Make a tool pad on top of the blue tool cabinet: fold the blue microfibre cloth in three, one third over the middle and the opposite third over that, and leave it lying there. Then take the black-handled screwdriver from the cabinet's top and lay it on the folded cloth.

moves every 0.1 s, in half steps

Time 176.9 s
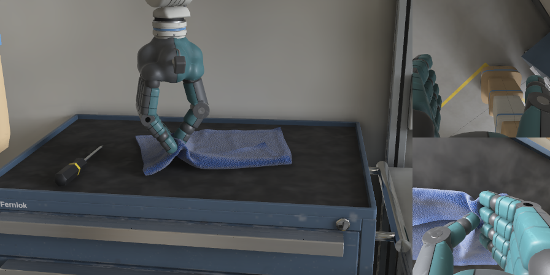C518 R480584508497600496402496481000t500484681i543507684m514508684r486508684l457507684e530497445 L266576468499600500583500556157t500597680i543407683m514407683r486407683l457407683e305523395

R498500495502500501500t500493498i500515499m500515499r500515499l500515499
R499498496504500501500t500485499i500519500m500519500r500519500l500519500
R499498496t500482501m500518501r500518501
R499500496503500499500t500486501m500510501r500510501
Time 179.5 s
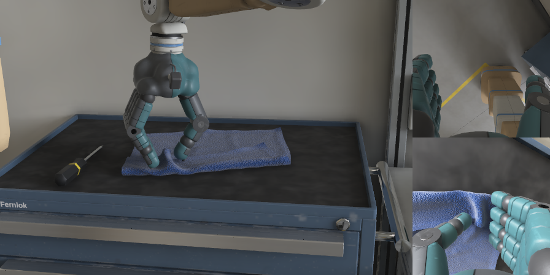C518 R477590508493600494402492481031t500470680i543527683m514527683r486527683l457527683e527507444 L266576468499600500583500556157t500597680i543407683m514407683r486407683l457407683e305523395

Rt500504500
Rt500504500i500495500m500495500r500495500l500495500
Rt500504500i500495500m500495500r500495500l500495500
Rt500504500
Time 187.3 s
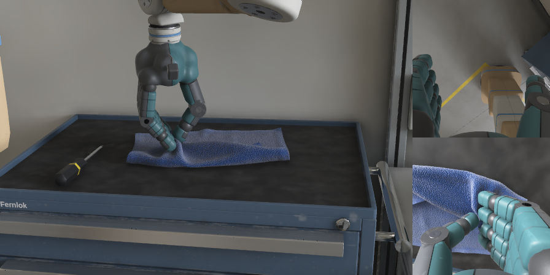C518 R478587524500600502402500482000t500483680i543505683m514505683r486505683l457505683e520511450 L266576468499600500583500556157t500597680i543407683m514407683r486407683l457407683e305523394

R477494494498478499500
R476500496496478499500
R478500497496480499500
R480500495498484499500
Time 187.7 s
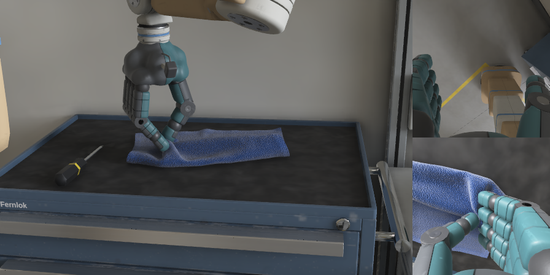C518 R473587523500600500406500466000t500483680i543505683m514505683r486505683l457505683e517516451 L266576468499600500583500556157t500597680i543407683m514407683r486407683l457407683e305523395

R491498497500490500500
R498496495
hold
hold
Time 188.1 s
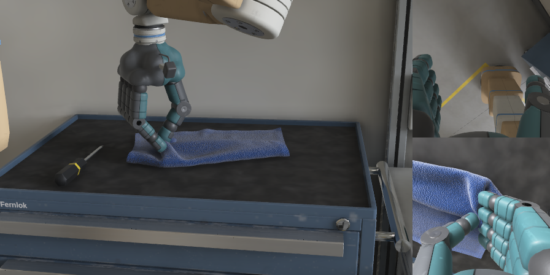C518 R471588523500600500407500462000t500483680i543505683m514505683r486505683l457505683e516517451 L266576468499600500583500556157t500597680i543407683m514407683r486407683l457407683e305523394

hold
R503482486500498500500
R505466474500496500500
R507460468500494500500
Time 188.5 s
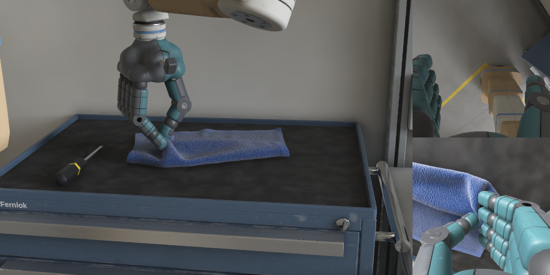C518 R472586521500600500408500461000t500483680i543505683m514505683r486505683l457505683e519513451 L266577468500600500583500556157t500597680i543407683m514407683r486407683l457407683e305523395

R505460466500494500500
R506464464498492499500
R507468462497490501500
R504474457496488501500
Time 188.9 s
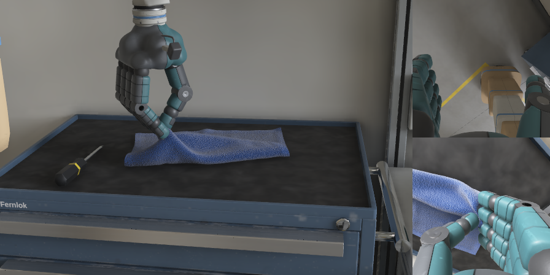C518 R473578514500600500410500456000t500483680i543505683m514505683r486505683l457505683e526501449 L266576468500600500583500556157t500597680i543407683m514407683r486407683l457407683e305523395

R506478453494486500500
R506484451493484502500
R506490453493484502500
R506498453494484500500
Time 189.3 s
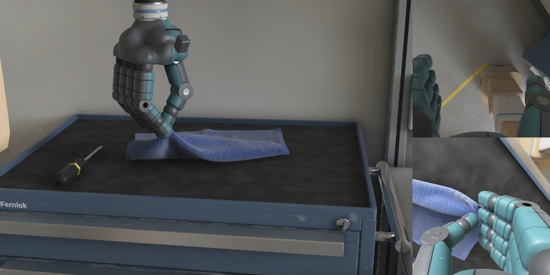C518 R474575503500600495416497446000t500483680i543505683m514505683r486505683l457505683e530490448 L266576468500600500583500556157t500597680i543407683m514407683r486407683l457407683e305523395

R505504455496484501500
R506510458496486501500
R505514460497486501500
R504518463499488502500
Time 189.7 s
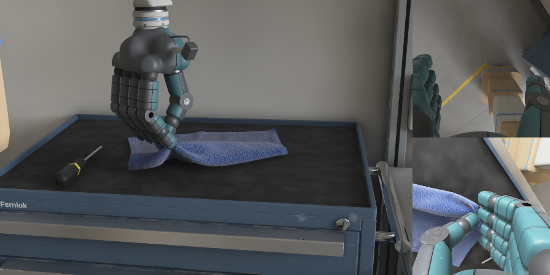C518 R475578496501600492422496438000t500483680i543505683m514505683r486505683l457505683e532486445 L266576468500600500583500556157t500597680i543407683m514407683r486407683l457407683e305523395

R503520467500490500500
R502520469502490501500
R503520472502490501500
R505520474502492501500
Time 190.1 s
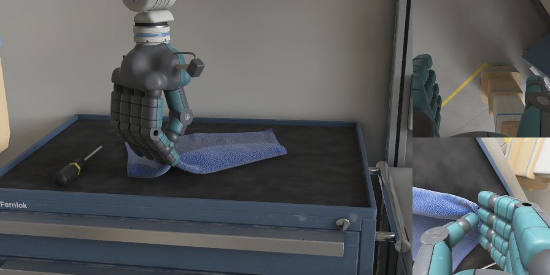C518 R476584488500600493428496431000t500483680i543505683m514505683r486505683l457505683e534490440 L266576468500600500583500556157t500597680i543407683m514407683r486407683l457407683e305523395

R502518477504494501500
R501510485
hold
hold
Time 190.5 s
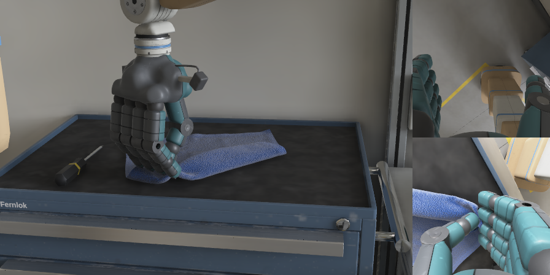C518 R476587486500600495430496429000t500483680i543505683m514505683r486505683l457505683e535493437 L266576468499600500583500556157t500597680i543407683m514407683r486407683l457407683e305523395

hold
hold
hold
R501494496t500527486i500490495m500490495r500490495l500490495
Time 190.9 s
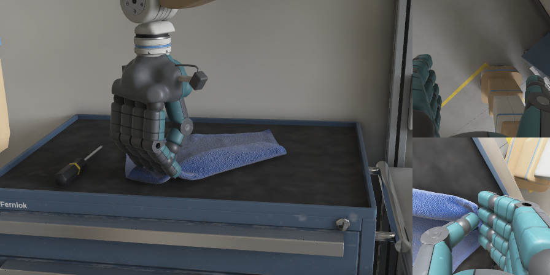C518 R476587486500600495430496429000t500483680i543505683m514505683r486505683l457505683e535493437 L266576468499600500583500556157t500597680i543407683m514407683r486407683l457407683e305523395

Rt500515493i500500498m500500498r500500498l500501498
R501492496t500496499i500515500m500515500r500515500l500515500
R501492496t500487500i500519500m500519500r500519500l500519500
R501492496t500484501i500517500m500519500r500519500l500517500
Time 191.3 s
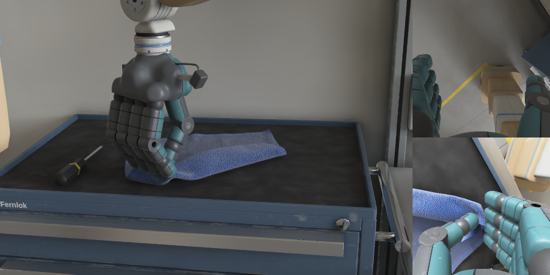C518 R476587486500600495430496429009t500482679i543516683m514516683r486516683l457516683e535492438 L266576468499600500583500556157t500597680i543407683m514407683r486407683l457407683e305523395

Ri500511500r500513500l500511500
R501492496t500493500m500506500r500506500
R501488496t500497500m500502500r500502500
R503472499
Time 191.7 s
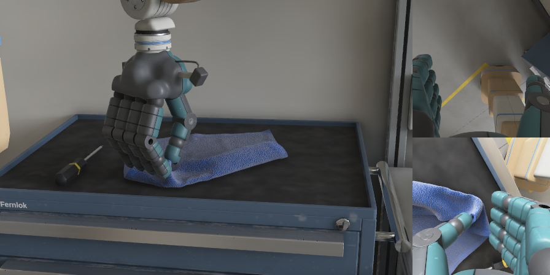C518 R476585486500600495430496429032t500470680i543528683m514528683r486528683l457528683e535489439 L266576468499600500583500556157t500597680i543407683m514407683r486407683l457407683e305523395

R507456505502504501500
R526458522503518499500
R547470542503530499500
R559482554502538501500
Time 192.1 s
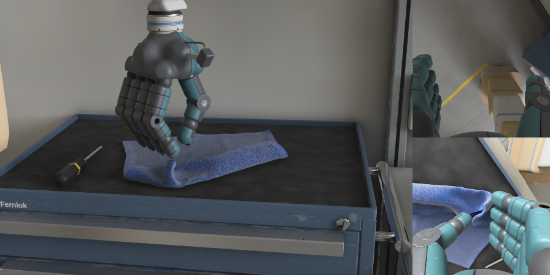C518 R483579493500600496419498441032t500470680i543528683m514528683r486528683l457528683e532467446 L266577468499600500583500556157t500597680i543407683m514407683r486407683l457407683e305523395

R565488556502542501500
R568490555503542499500
R566490553504542499500
R565490552504542499500
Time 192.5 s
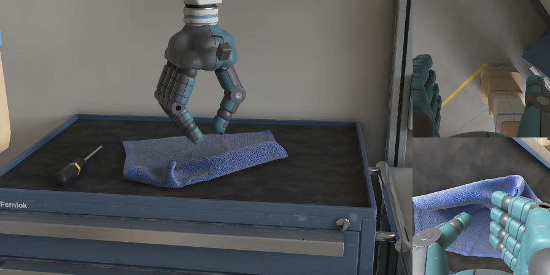C518 R497578507498600498404498471032t500470680i543528683m514528683r486528683l457528683e531464448 L266576468499600500583500556157t500597680i543407683m514407683r486407683l457407683e305523395

R563490551503542497500
R560492553503540497500
R559494550503540497500
R551494543503534497500
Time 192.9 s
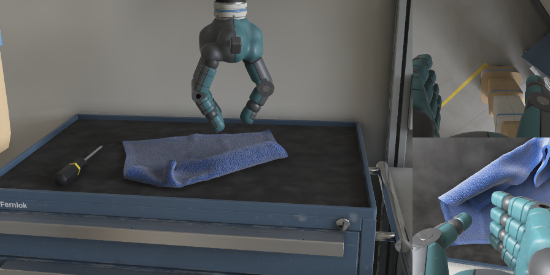C518 R510577520499600499400499501032t500470680i543528683m514528683r486528683l457528683e532475447 L266576468499600500583500556157t500597680i543407683m514407683r486407683l457407683e305523395

R540494531503526497500
R521494514503514497500
R504494499
hold
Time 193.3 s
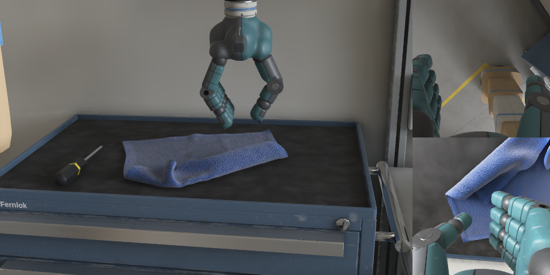C518 R513577524500600500401500510032t500470680i543528683m514528683r486528683l457528683e532480447 L266576468499600500583500556157t500597680i543407683m514407683r486407683l457407683e305523394

hold
hold
hold
R500498494499484502500
R498502493501468504500
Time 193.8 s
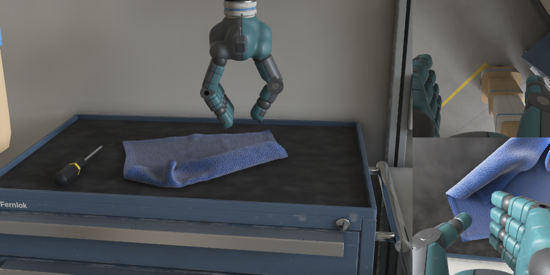C518 R513578523500600500400500505032t500470680i543528683m514528683r486528683l457528683e532480447 L266576468499600500583500556157t500597680i543407683m514407683r486407683l457407683e305523395

R498504493500456506500
R499504491500450506500
R496506492497442508500
R494510492495436507500
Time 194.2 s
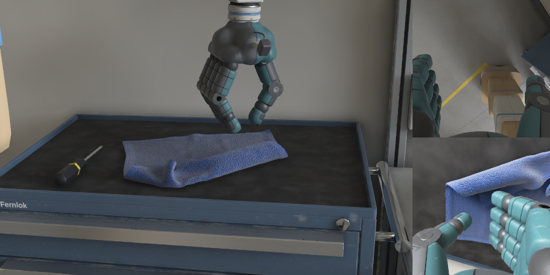C518 R513579523495600499404495473032t500470680i543528683m514528683r486528683l457528683e532484447 L266576468499600500583500556157t500597680i543407683m514407683r486407683l457407683e305523395

R494510492495434509500
R494510492495434509500
R494510494494434506500
R494510494492436504500
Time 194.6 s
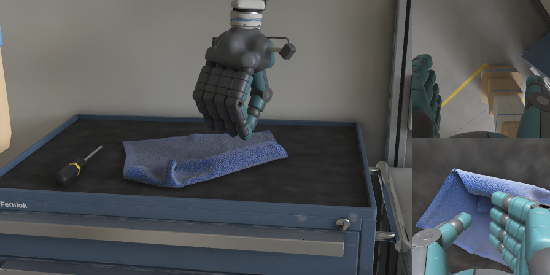C518 R511583522491599490434486426032t500470680i543528683m514528683r486528683l457528683e529493449 L266576468499600500583500556157t500597680i543407683m514407683r486407683l457407683e305523395

R494508494492442504500
R494506494495450502500
R496504494495458502500
R496502492496466501500
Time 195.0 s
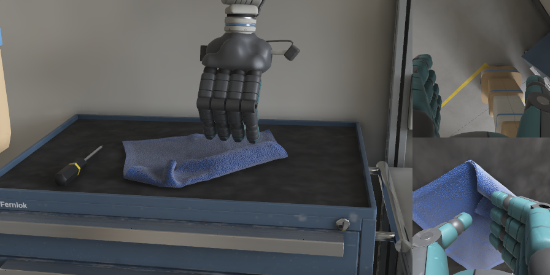C518 R510585522493598481468480407032t500470680i543528683m514528683r486528683l457528683e524501452 L266576468499600500583500556157t500597680i543407683m514407683r486407683l457407683e305523394

R498498493498482499500
R499496496
R499496496500500500500
R499496496
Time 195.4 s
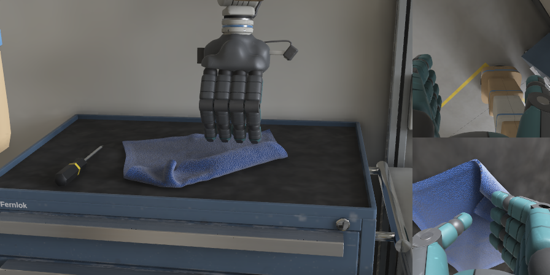C518 R510586521495598480476479405032t500470680i543528683m514528683r486528683l457528683e523502453 L266576468499600500583500556157t500597680i543407683m514407683r486407683l457407683e305523394

hold
hold
R500504494
R501512492
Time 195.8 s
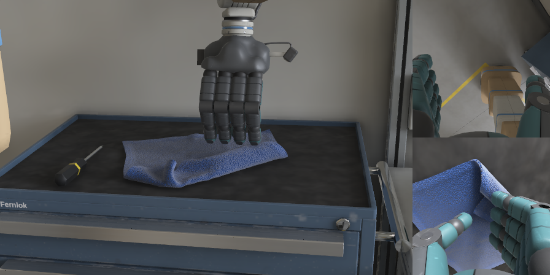C518 R510587521495598480476479405032t500470680i543528683m514528683r486528683l457528683e523503453 L266576468499600500583500556157t500597680i543407683m514407683r486407683l457407683e305523394

R499516491
R499516491
R498514489
R498510487
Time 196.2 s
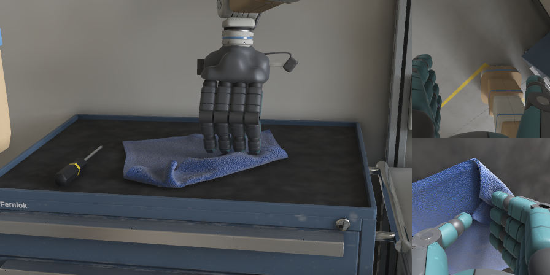C518 R510591520495598480476479405032t500470680i543528683m514528683r486528683l457528683e522505452 L266576468499600500583500556157t500597680i543407683m514407683r486407683l457407683e305523394

R500502483
R498498480
R496496480i500501500l500501500
R497494478t500504499i500499500m500499500r500499500l500499500
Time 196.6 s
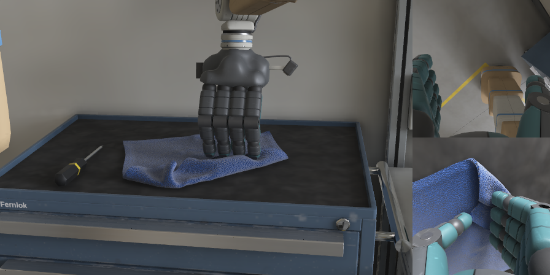C518 R509592516495598480476479405032t500470680i543528683m514528683r486528683l457528683e524504450 L266576468500600500583500556157t500597680i543407683m514407683r486407683l457407683e305523394

R498490480t500507498i500498500m500498500r500498500l500498500
R500488483t500509497i500497499m500497499r500497499l500497499
R499484485t500507498
R499482485t500503500i500498500m500498500r500498500l500498500
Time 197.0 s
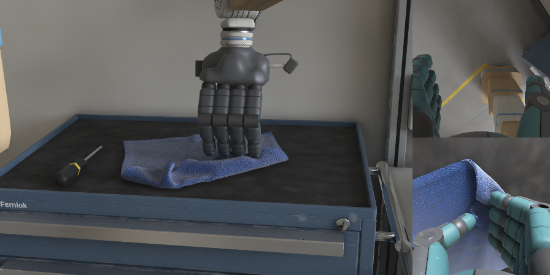C518 R509590513495598480476479405023t500477678i543525682m514525682r486525682l457525682e527501448 L266576468499600500583500556157t500597680i543407683m514407683r486407683l457407683e305523395

R499482485t500500501i500500501m500500501r500500501l500500501
R499484485t500498502
Rt500498501
R500494494i500499500m500499500r500499500l500499500
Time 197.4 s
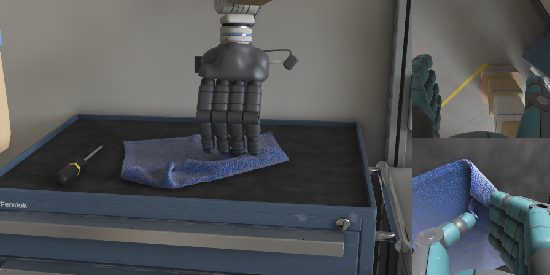C518 R509588512495598480476479405024t500475679i543525683m514525683r486525683l457525683e529497447 L266576468499600500583500556157t500597680i543407683m514407683r486407683l457407683e305523395

hold
Rt500499501
hold
Rt500501500i500499500m500499500r500499500l500499500
R500496500502496494500t500510497i500495499m500495499r500495499l500495499
R499496502503494491500t500521491i500490497m500490497r500490497l500490497
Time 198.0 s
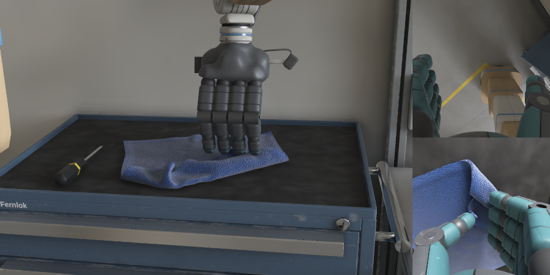C518 R509588512496598480476479405023t500475680i543524683m514524683r486524683l457524683e528498447 L266576468499600500583500556157t500597680i543407683m514407683r486407683l457407683e305523395

R497498503505492487500t500527488i500487496m500487496r500487496l500487496
R499500502507490486500t500521491
R499502497511492487500t500488506i500504503m500504503r500504503l500504503
R500504494513494487500
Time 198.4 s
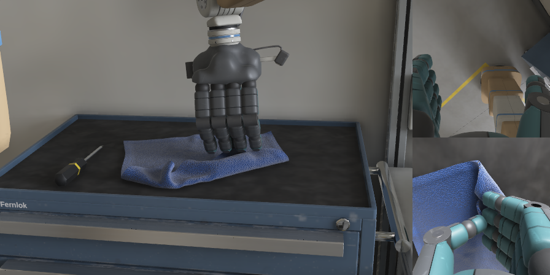C518 R509589513507599484481486403000t500496671i543513680m514513680r486513680l457513680e528499446 L266577468499600500583500556157t500597680i543407683m514407683r486407683l457407683e305523395

R500502494510496491500i500507503m500507503r500507503l500507503
R499498496506498496500t500489504
hold
hold
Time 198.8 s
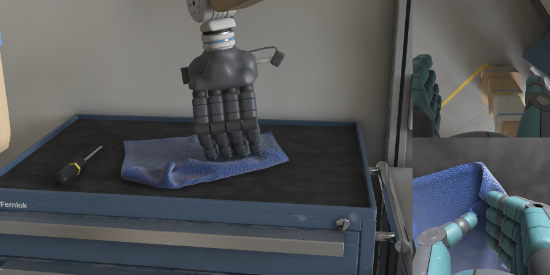C518 R509590513513599490483493402016t500478680i543520684m514520684r486520684l457520684e529499445 L266576468499600500583500556157t500597680i543407683m514407683r486407683l457407683e305523395

R499496496
hold
hold
hold
R499496497499506502500t500494500i500505500m500505500r500505500l500505500
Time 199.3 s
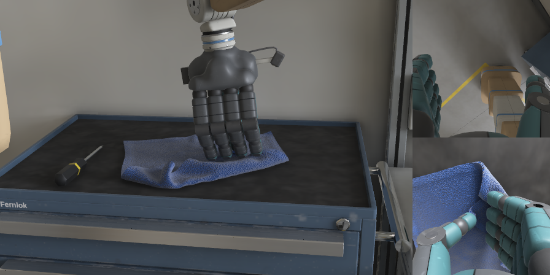C518 R509590513512599490482492402017t500477680i543520684m514520684r486520684l457520684e529499444 L266576468499600500583500556157t500597680i543407683m514407683r486407683l457407683e305523395

R497496501497512503500t500491500i500508500m500508500r500508500l500508500
R497498503497516503500
R497500503497520503500
R496500501498518506500
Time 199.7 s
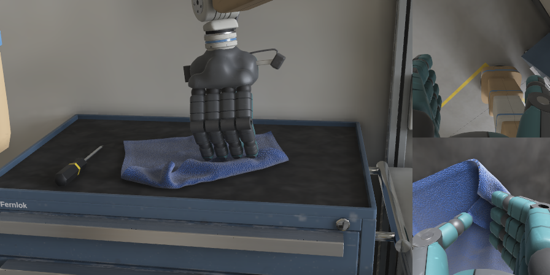C518 R508591514508599486470489405032t500470680i543528684m514528684r486528684l457528684e527501446 L266577468499600500583500556157t500597680i543407683m514407683r486407683l457407683e305523395

R496500499499512504500
R499502497499506502500
R499504496
R501500496500502500500
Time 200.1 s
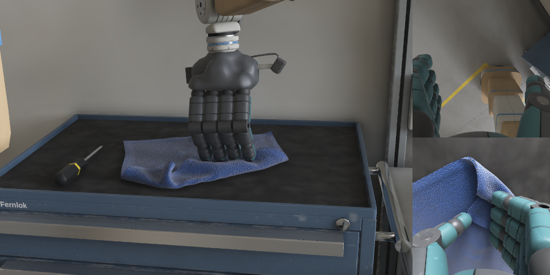C518 R508592514505599485466488407034t500469680i543528684m514528684r486528684l457528684e526503447 L266576468499600500583500556157t500597680i543407683m514407683r486407683l457407683e305523395

hold
hold
R500496494t500502500i500497500m500497500r500497500l500497500
R499498491t500505500i500495500m500495500r500495500l500495500
R497498490i500495500m500495500r500495500l500495500
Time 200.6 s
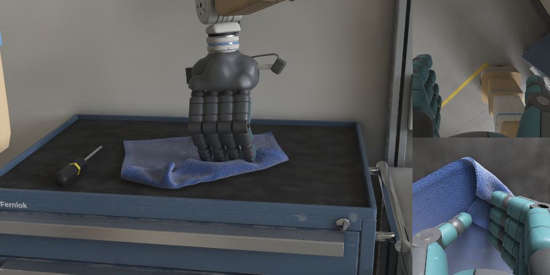C518 R508592514505599485465488407030t500470680i543526684m514526684r486526684l457526684e527503447 L266576468499600500583500556157t500597680i543407683m514407683r486407683l457407683e305523395

R497496490t500505500i500495500m500495500r500495500l500495500
R499496491t500505500i500495500m500495500r500495500l500495500
R499496491t500505500
R499496491t500505500i500497500m500497500r500497500l500497500
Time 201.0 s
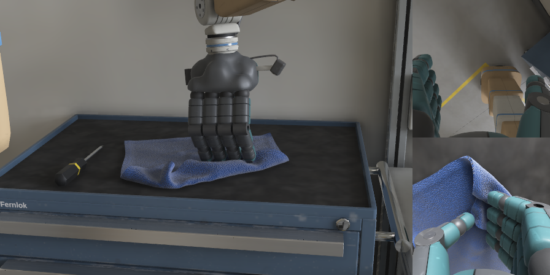C518 R507593513505599485465488407020t500475680i543520684m514520684r486520684l457520684e527503446 L266576468499600500583500556157t500597680i543407683m514407683r486407683l457407683e305523395

R498496493t500510497i500495499m500495499r500495499l500495499
R498496493t500519492i500491497m500491497r500491497l500491497
Rt500521491i500490497m500490497r500490497l500490497
Rt500513495i500494498m500494498r500494498l500494498
